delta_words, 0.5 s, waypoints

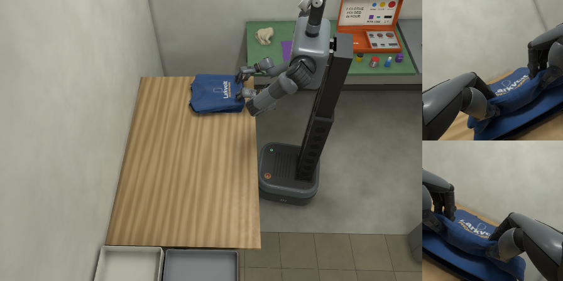R 104 1680 1666, -52 81 -26, -84 -54 2, 2, tips 16 34 125, 24 52 125, 6 54 126, -13 50 122. L 106 1684 1541, -51 81 28, 85 53 -2, 4, tips 16 -35 125, 24 -55 126, 6 -55 126, -13 -50 122. Base. Camera 1758, -4 81 58, 100 5 0

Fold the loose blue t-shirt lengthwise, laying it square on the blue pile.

R right 2 down 2 near 1 close 2t505535485i499481492m500489495r501497499 L right 0 tipaway 0 close 4t505464484i499519492m500510495r501506497 B500500500
